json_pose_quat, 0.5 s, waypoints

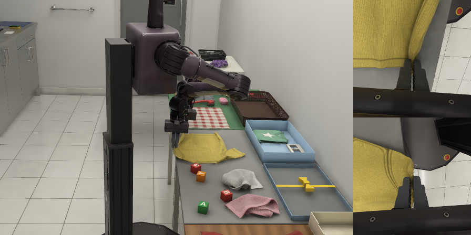R 159 -15 862, -5 1 -100, -96 26 5, 4. L 282 205 831, -7 2 -100, -96 26 7, 3. Base. Camera -427 -1701 1705, 31 88 -37, 95 -31 4
{"right": {"position": [0.159, -0.015, 0.862], "rotation": [0.016, 0.608, -0.794, -0.018], "gripper": 0.004}, "left": {"position": [0.282, 0.205, 0.831], "rotation": [0.022, 0.610, -0.792, -0.029], "gripper": 0.003}, "base": [0.000, 0.000, 0.000]}

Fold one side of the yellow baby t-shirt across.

{"right": {"position": [0.183, -0.020, 0.886], "rotation": [0.037, 0.607, -0.792, -0.042], "gripper": 0.006}, "left": {"position": [0.283, 0.206, 0.836], "rotation": [0.054, 0.608, -0.789, -0.067], "gripper": 0.000}}
